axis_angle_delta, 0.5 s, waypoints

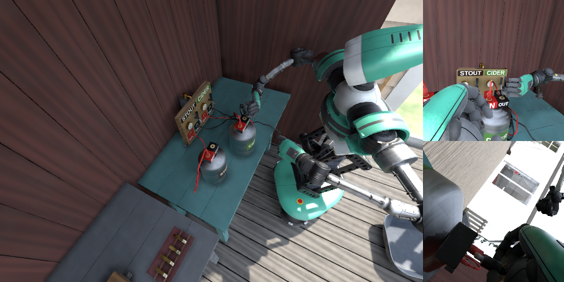R 510 -93 1058, 87 47 -17, -49 87 -8, 3, tips 18 35 105, 18 59 106, 6 45 62, -10 43 56, -22 42 51. L 335 161 1141, -19 -75 -64, -84 45 -28, 14, tips 17 -26 107, 17 -68 108, 6 -44 74, -10 -40 66, -22 -39 60. Base. Camera 581 677 1898, 10 -58 -81, -99 -1 -11

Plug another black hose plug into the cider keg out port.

right position: 0.1 0.2 -1.3; rotation: 0.75 0.67 0.00 3.5; gripper: 0.0; thumb: 0.1 2.2 -1.5; index: 0.5 -2.2 -1.4; middle: 0.0 -0.1 0.1; ring: 0.0 -0.1 0.0; little: 0.0 0.0 0.0
left position: 0.0 0.0 0.0; gripper: 1.4; thumb: 0.0 -0.1 0.0; index: 0.0 0.0 0.0; middle: 0.0 0.0 0.0; ring: 0.0 0.0 0.1; little: 0.0 0.0 0.0
base: 0.0 0.0 0.0
